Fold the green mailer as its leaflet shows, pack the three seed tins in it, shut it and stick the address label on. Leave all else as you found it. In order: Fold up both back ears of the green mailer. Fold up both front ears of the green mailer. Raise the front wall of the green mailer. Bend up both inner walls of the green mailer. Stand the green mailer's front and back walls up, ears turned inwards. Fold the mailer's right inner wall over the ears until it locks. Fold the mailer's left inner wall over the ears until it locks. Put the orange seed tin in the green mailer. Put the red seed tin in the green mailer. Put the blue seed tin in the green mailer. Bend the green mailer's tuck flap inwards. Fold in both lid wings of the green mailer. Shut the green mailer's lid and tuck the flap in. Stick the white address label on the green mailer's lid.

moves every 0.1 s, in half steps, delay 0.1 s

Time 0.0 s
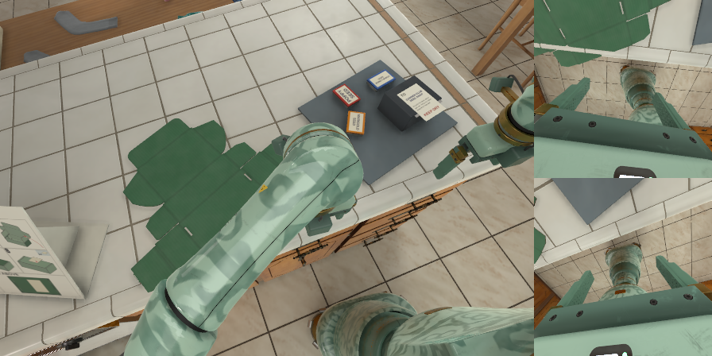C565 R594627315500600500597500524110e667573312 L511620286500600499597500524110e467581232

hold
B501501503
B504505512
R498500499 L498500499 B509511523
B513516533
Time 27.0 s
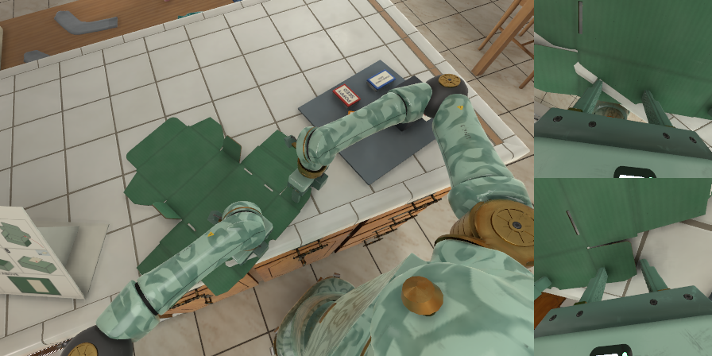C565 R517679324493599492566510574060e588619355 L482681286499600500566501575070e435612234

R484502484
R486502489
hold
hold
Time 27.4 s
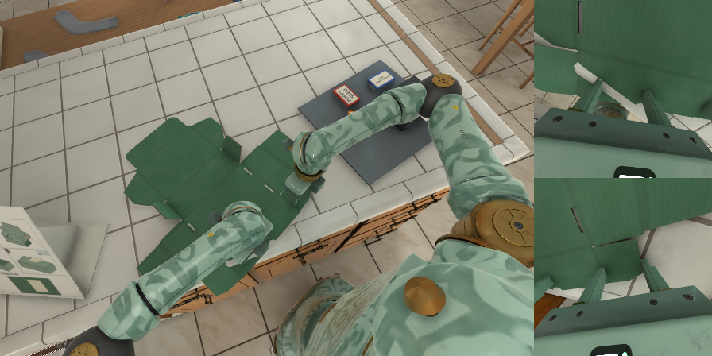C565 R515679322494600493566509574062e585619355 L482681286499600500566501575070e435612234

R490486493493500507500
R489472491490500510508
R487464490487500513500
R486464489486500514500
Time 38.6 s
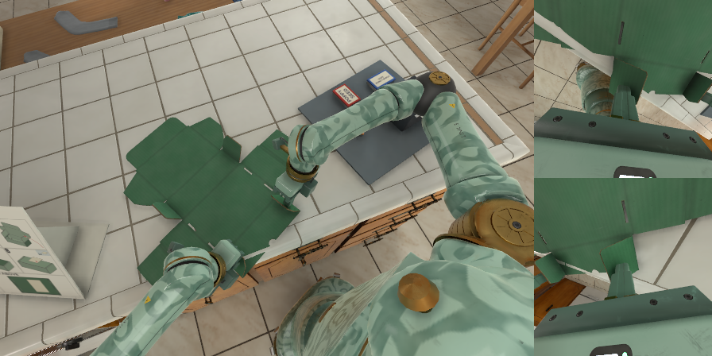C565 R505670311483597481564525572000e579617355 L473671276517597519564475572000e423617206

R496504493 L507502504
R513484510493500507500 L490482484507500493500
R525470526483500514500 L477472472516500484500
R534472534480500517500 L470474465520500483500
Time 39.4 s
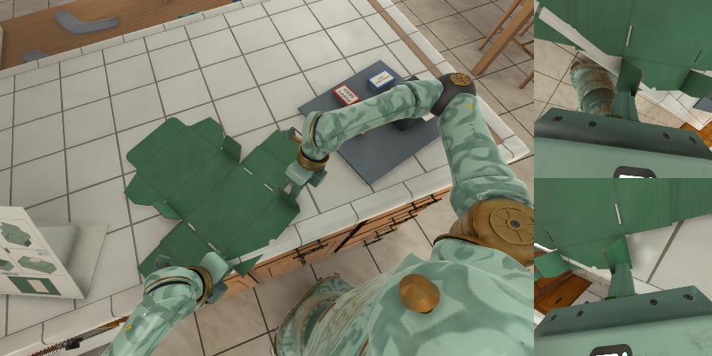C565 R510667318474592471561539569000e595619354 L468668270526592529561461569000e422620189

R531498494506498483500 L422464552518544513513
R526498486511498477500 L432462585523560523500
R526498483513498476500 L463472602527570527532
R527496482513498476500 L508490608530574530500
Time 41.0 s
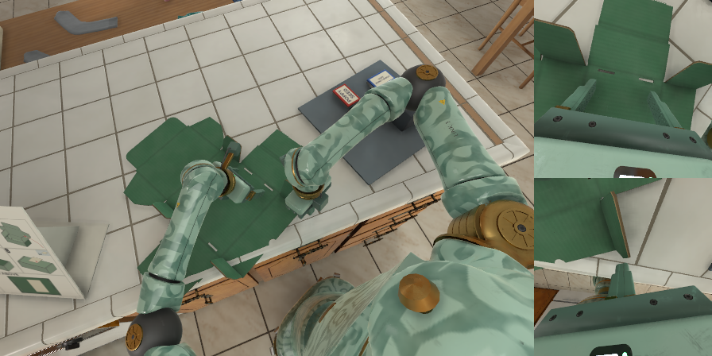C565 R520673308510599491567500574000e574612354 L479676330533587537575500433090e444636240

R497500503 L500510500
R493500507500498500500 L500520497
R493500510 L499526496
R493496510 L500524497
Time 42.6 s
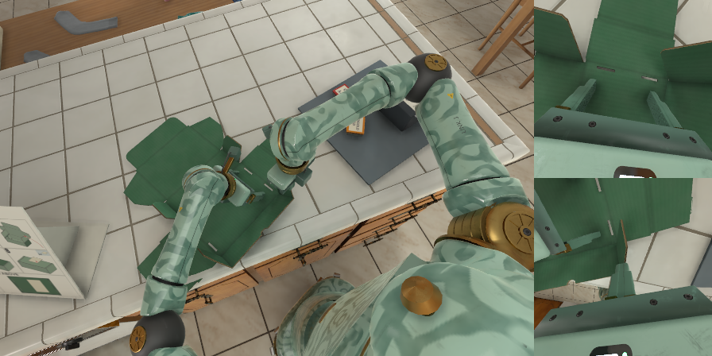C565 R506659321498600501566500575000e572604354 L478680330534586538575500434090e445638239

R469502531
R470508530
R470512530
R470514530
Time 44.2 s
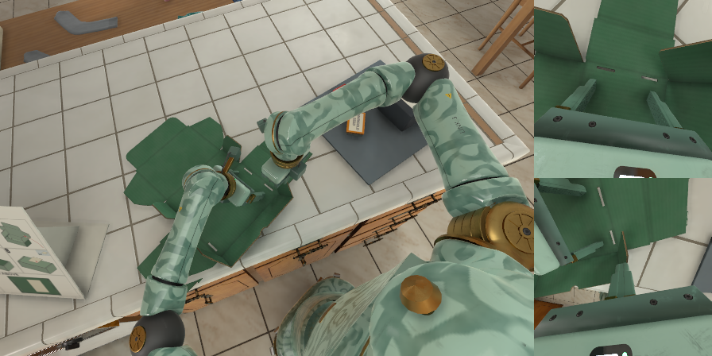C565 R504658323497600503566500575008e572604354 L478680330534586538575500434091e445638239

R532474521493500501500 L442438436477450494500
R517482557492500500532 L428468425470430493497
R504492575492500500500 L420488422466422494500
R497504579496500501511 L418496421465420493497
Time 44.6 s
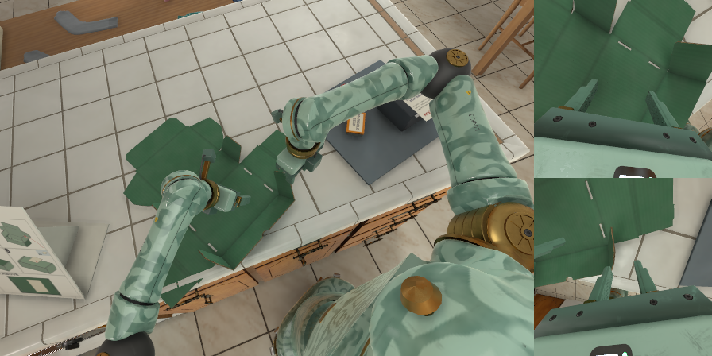C565 R511654330496600497566505575041e583604355 L464669316521592533596488473085e432626227

R490516575499500501500 L421496418465420493500
R486526571499500501508 L422496416466422494500
R481534569 L417498413469424494500
R480538571501500499509 L411500413470428496497
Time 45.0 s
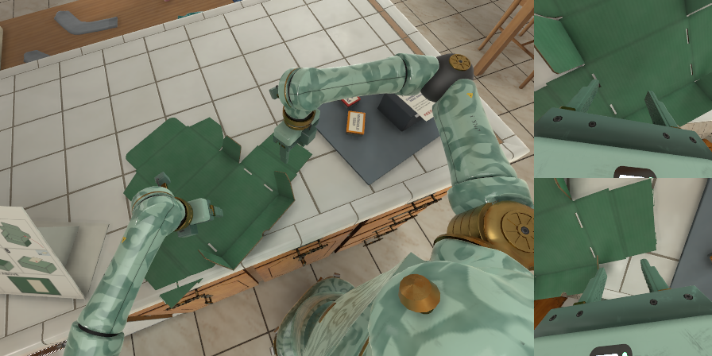C565 R508658347495600494566508575060e583608355 L447669298510598519592484535082e426616215

R479538569 L407504415477444497500
R479538566501500501509 L404510418484460499500
R480538565 L403512422489470500500
R480536562 L410512429492478503500
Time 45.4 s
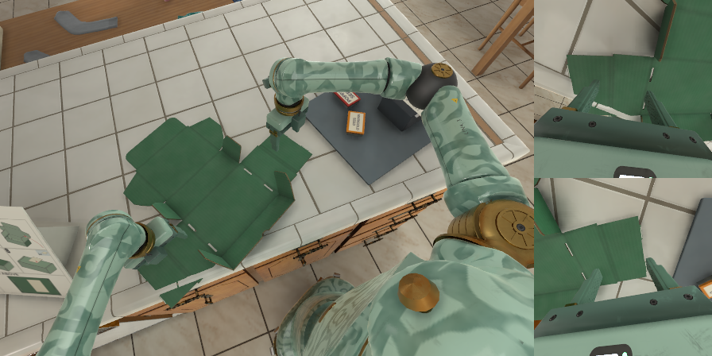C565 R504666362496600494566508575078e578614355 L426670280506600508571490569079e422613202

R487522538 L445508456
R496508513 L482504484499496501500
hold
L503498500
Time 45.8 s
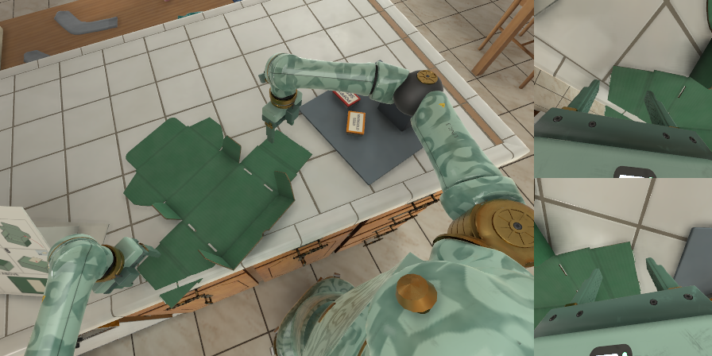C565 R501670369495600494566508575078e575616354 L416672272505600506566492575079e422614197

hold
hold
hold
R500498497
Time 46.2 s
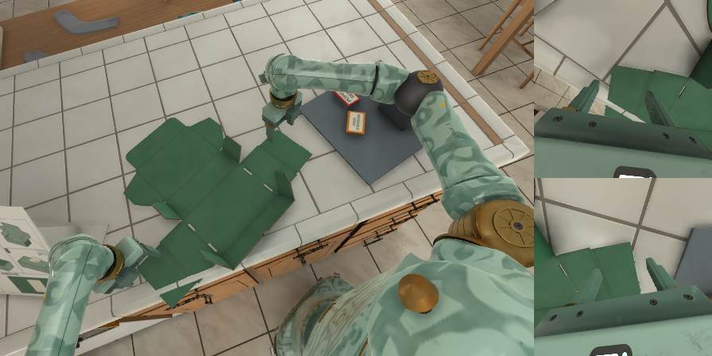C565 R501670369495600494566507575078e575616354 L416672272505600505566493575079e422614197

hold
hold
hold
R497524497 L501524499
R494548497 L501548499
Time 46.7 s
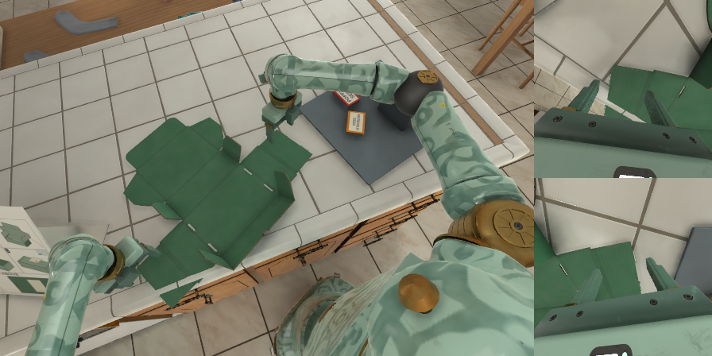C565 R501672369495600494566507575078e574617354 L416674272505600505566493575079e422615197

R494546497 L500546500
R497528497 L501530501
R496512493 L508512506
R492504486 L513504510
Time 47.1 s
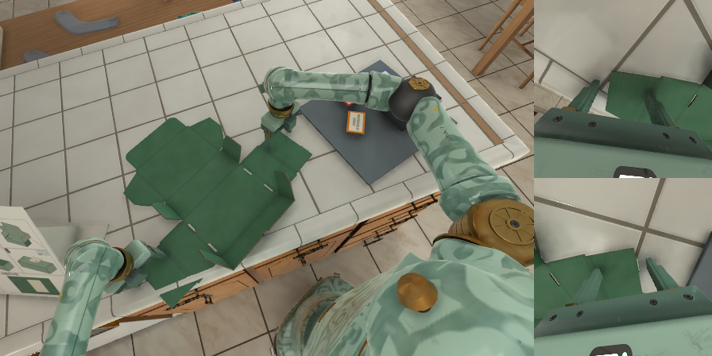C565 R500679368495600494566507575078e574620354 L416680272504600505566493575080e422618198

R489500486 L514504514500500500497
R487500487 L514504514
R493500493 L511504511503500497500
R497500497500500500500
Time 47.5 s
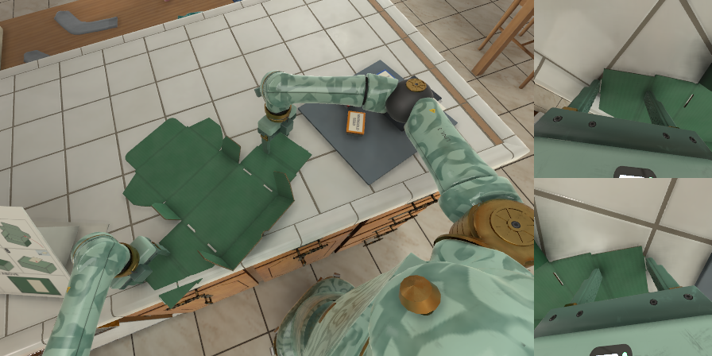C565 R498679365496600495566507575079e572620353 L418681274503600504566495575079e423618201

R497500497
hold
hold
hold
R504494504 L503494500
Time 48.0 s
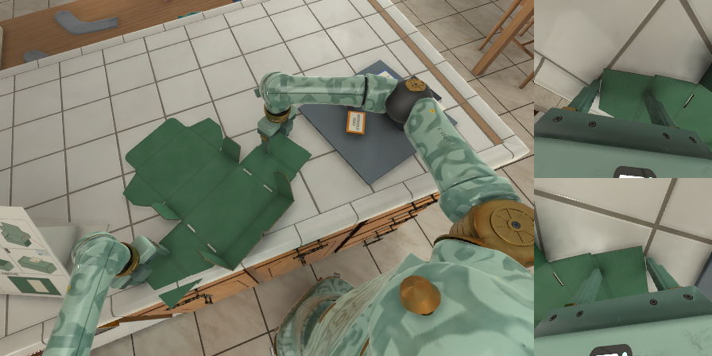C565 R498680365496600495566506575079e571620353 L418681274503600504566495575079e423618201

R510488510 L497486494
R513492513 L492486489
R513500510 L490496487
R506510506 L492506491
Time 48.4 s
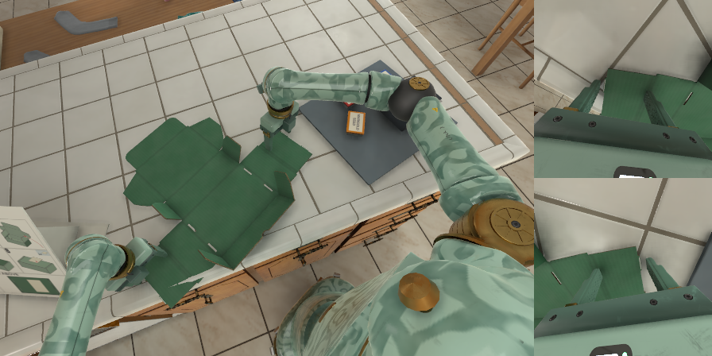C565 R500678368495600495566507575078e573620354 L417679273505600505566493575077e422617199

R501514501 L497512497
R496510493 L506510506
R490508487 L511504511
R486508483 L516504516
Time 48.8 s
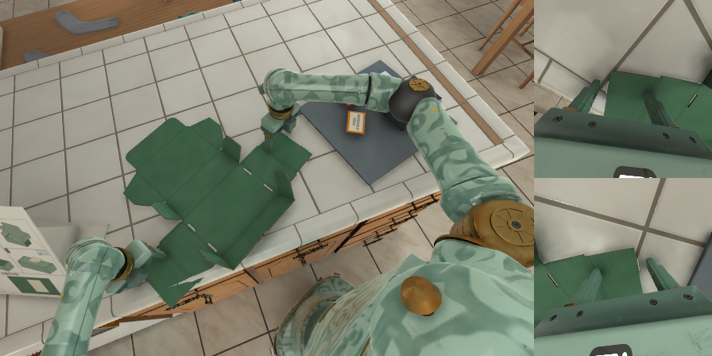C565 R500680368496600496566505575080e573620353 L417681273504600505566494575078e422618199

R483506480 L514502514
R486506483 L508502509
L504502504
hold
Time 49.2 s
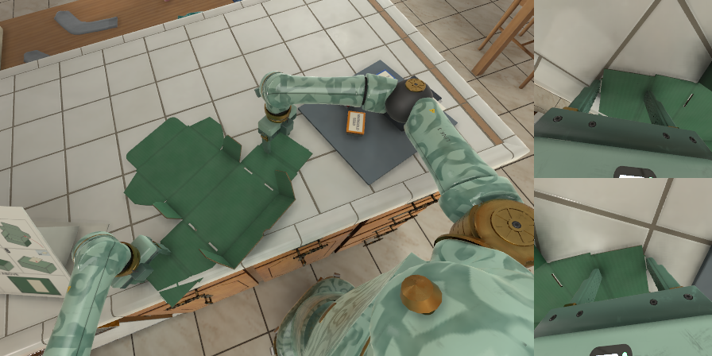C565 R498680366497600497566504575080e571620353 L419681275504600505566494575078e423618201

hold
R492504489 L504504504
R490504487 L506504506
L506504506
R489502489
R489502489496500504507
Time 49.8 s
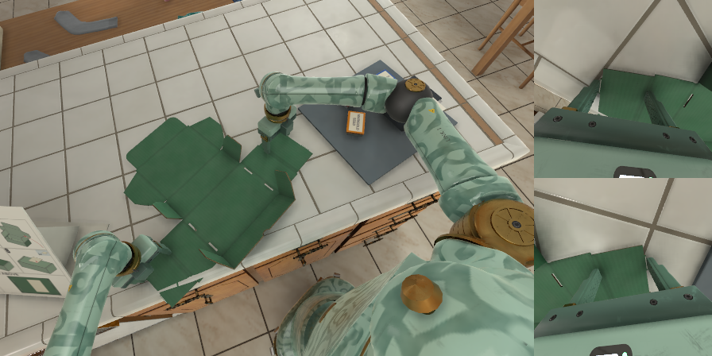C565 R498680366497600497566504575081e571620353 L419681275503600504566495575079e423618201

hold
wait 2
R489488486503500497500 L507488507496500504500
R486472483507500493500 L510474510491500508500
R485460482497498503500 L514460514503502497500
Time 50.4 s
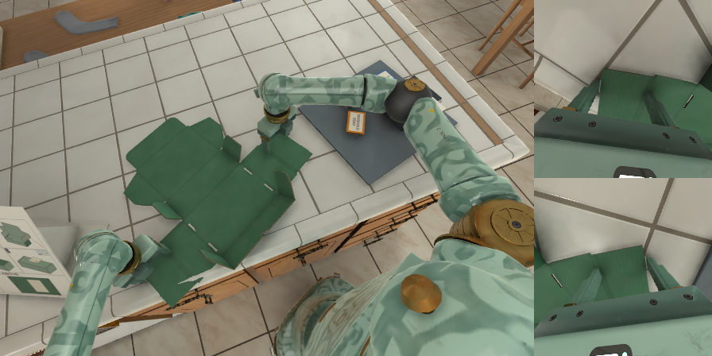C565 R498678366500600500566499575082e569618353 L419679275500600500565500576081e423616204

R485458479483498517500 L518456516518502485497
R482460476474500523500 L521458518524502479500
R480462474473500524500 L523462520527500476500
R477464472472500525500 L525464523527500473500
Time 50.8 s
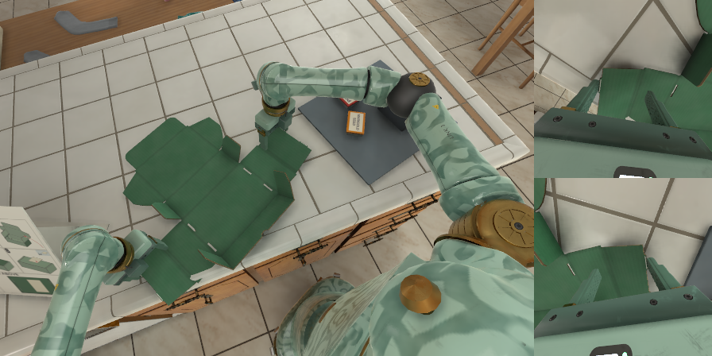C565 R496670364494600493566509575082e571616354 L420671276506600508566490575081e422614201

R476466473472500525500 L523464523526502475500
R476464473473500524500 L523464526526502477500
R477460474474500523500 L523462523526500477500
R490450487482500515500 L510450507517500486500
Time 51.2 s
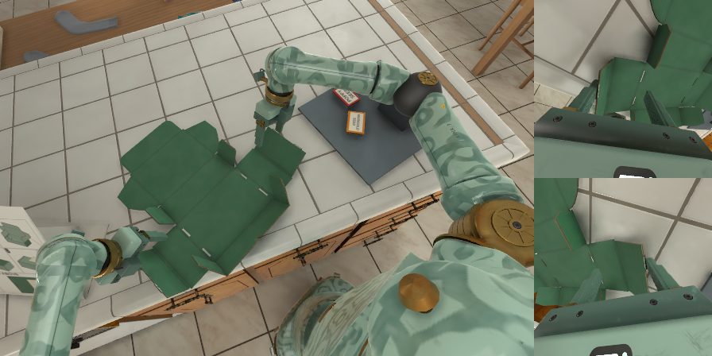C565 R492661358475593472561537570079e575617354 L425662282525593528561463570078e422616195

R507442504491500506506 L493440490507500493497
R527454527497500503500 L476454470503500497500
R539478543497500503490 L465478456503500497480
R545502545497500503480 L459502450503500497500
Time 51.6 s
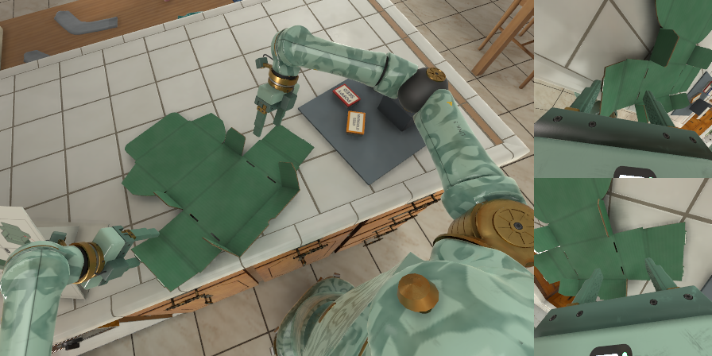C565 R494652362470589467559545567065e579614355 L422652279529590533559456567061e422613189

R547518547497500503462 L456520448503500497473
R548526545497500503500 L459528448503500497500
R549532544496500501480 L462532448504500496480
R547540536494500503500 L469538452504500496500
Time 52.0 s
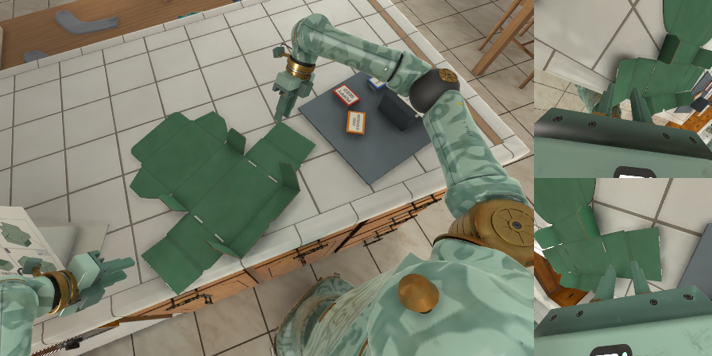C565 R504656372468588464558548566014e585617355 L413657267531588536558452566014e423616180

R540546526494500506500 L480546458506500494500
R527556504494500506500 L500556472507500496500
R517564486494500506495 L517564486507500496494
R511566477494500506500 L524566493507500493500
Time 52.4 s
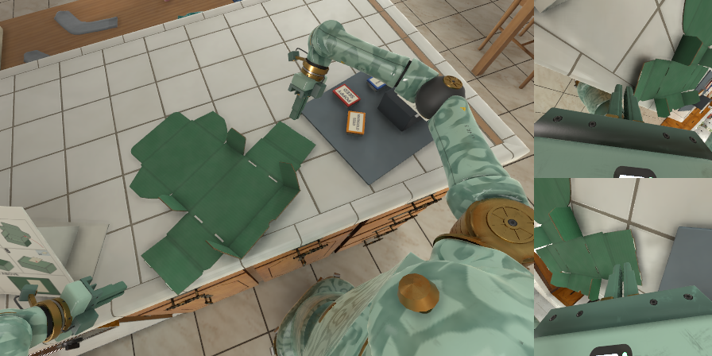C565 R512667375465585460556553564000e590623354 L411668260535585540556447564000e425621173

R510562479494500506500 L523562494506500494500
R504538484496500504500 L516538496504500496500
R503512494
hold
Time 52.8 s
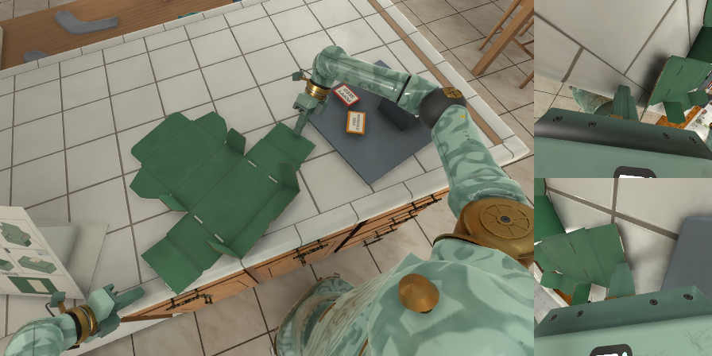C565 R513678372462582457554558562000e593628353 L415679259538582543554442561000e426625171

hold
hold
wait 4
R501498499500500500520
hold
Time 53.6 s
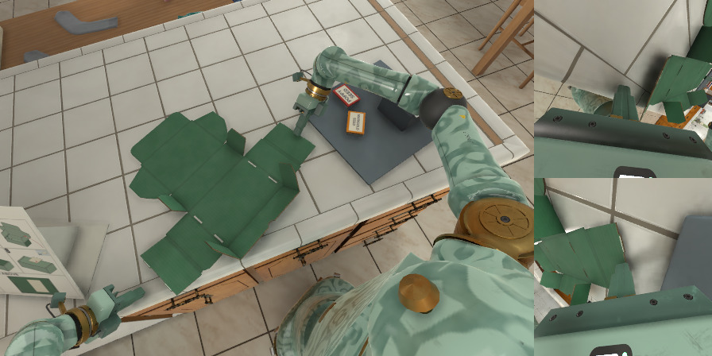C565 R513678372462582457554557562000e593628353 L415679259538582543554442562000e426625171

hold
hold
R504484507501500499513
R508456517506500494500
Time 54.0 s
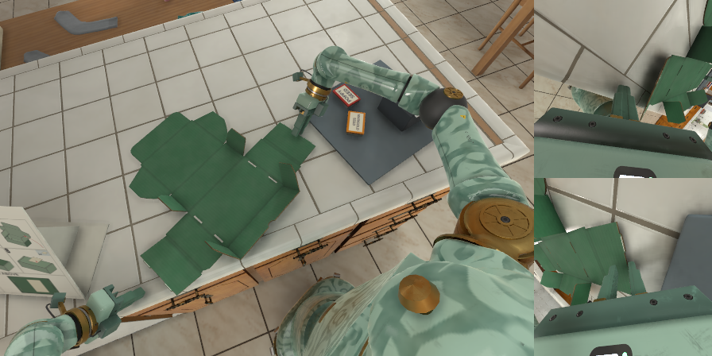C565 R513677371462582456554558562029e593627353 L415679259538582543554442561000e426625171

R496454518517500486523
R467476507533498470500
R448498498547498459522
R442504498550498456500
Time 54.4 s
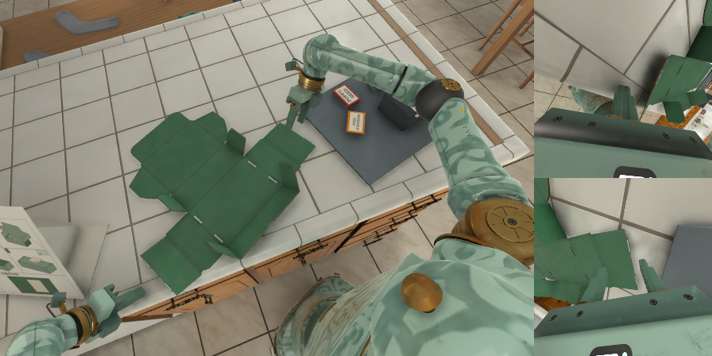C565 R510670375477593472561536570069e588622354 L415678259538582543554443562000e426625171

R455504500540498466500 L497476497
R480504500521500485500 L496432493e497468492
R497504500 L504412501496500504510
R503504500 L524424524490500510509
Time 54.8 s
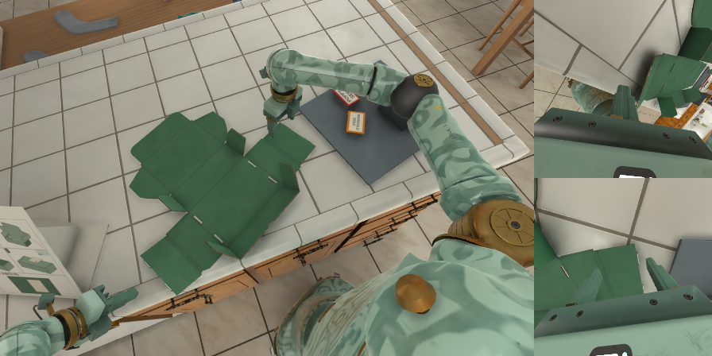C565 R502671375496600495565507576078e574618354 L414669258538582543554443562000e425622170

R499506499 L541450550484500513512
R499506499 L554476568482500516500
R501506499 L561490575479500518511
R501504499 L563490578479498518500
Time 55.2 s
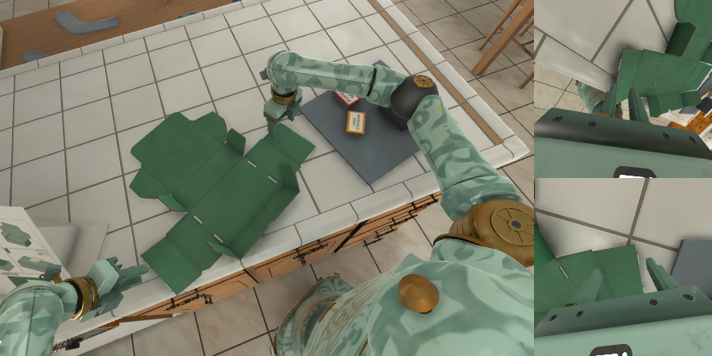C565 R502673374496600495565507576078e574618354 L423660270529590532559457568031e423616179

R501504499 L565492579479498518511
R499506499 L563498578480498517500
R499506499 L563504578483500517510
R500504497 L563508578486500514500
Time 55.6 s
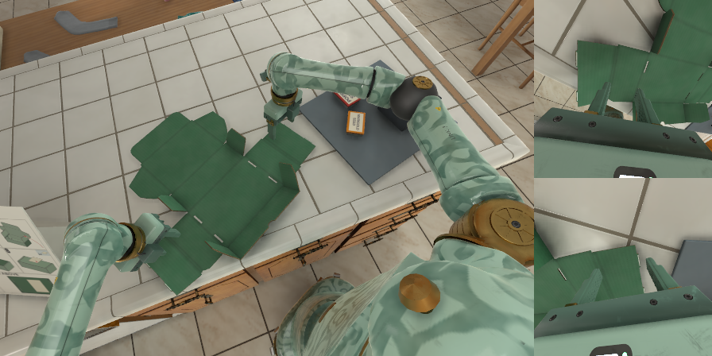C565 R502674374495600495565507576078e574619354 L438660290514598516563479574053e424610209

R501504499 L562510579487500513508
R501504499 L562510579486500511500
R501504499 L561518578486500511509
R501506499 L558530575487500513500
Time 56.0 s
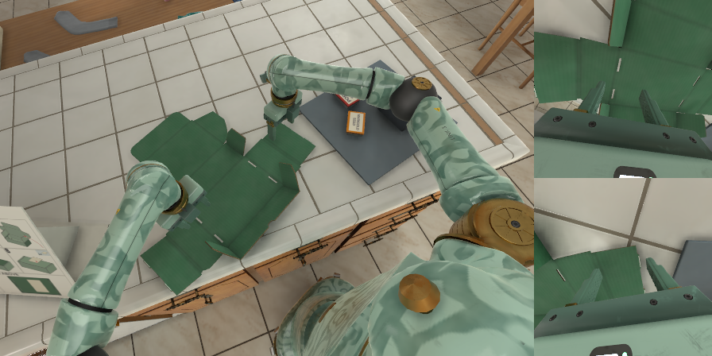C565 R502675374495600495565507576078e574620354 L451663307505600504565494576070e435607234

R499506499 L545552557491500508500
R499504499 L525580531497500506500
R497506497 L507580510
R499510496 L500552500
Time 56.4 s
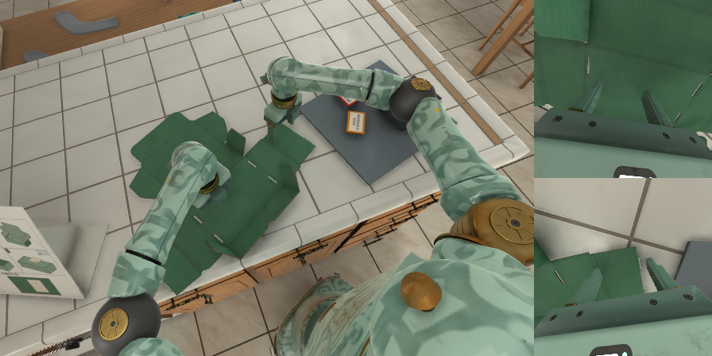C565 R502677374495600495565507576078e574621354 L458677316499600499565501576070e444614246

R500514497 L499530499501500499500
R501516499 L500522500
R499512496 L501518499
R492506491
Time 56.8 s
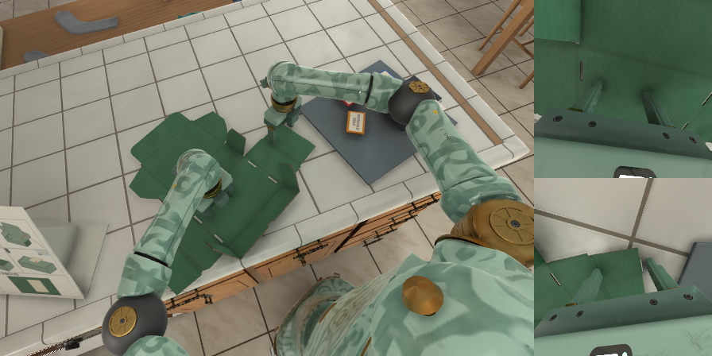C565 R502680374495600496565506576079e573622353 L458681316499600500565501576070e445616246

R487506487
R485506482
R484506484 L501518499
hold
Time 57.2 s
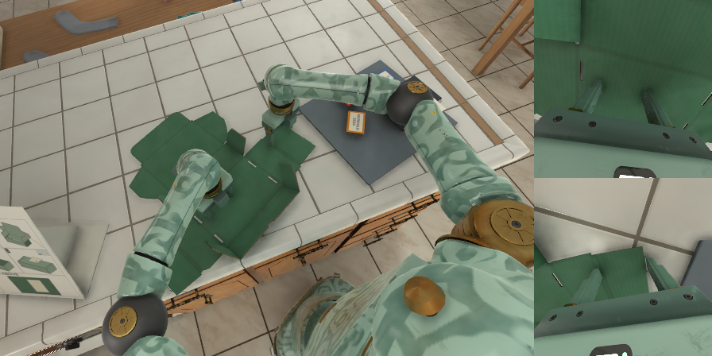C565 R501680372497600497565504576081e572622353 L458681316499600500565501576070e444616246

R490504490
hold
hold
R487488487503500497500
R484472484509500492500
